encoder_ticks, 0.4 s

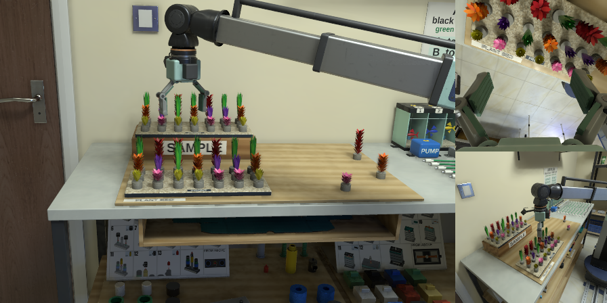R joints 29 100 217 217 0 -100 36, 823 -424 210, 0 0 -100, -90 -43 0, 96. Torso joints 658. Base. Camera 836 690 445, -11 -95 -29, -99 11 3
2375,3182,217,217,2048,915,2455,96,658,0,0,2048

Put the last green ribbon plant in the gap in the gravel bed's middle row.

2361,3216,196,197,2048,882,2693,96,658,0,0,2048
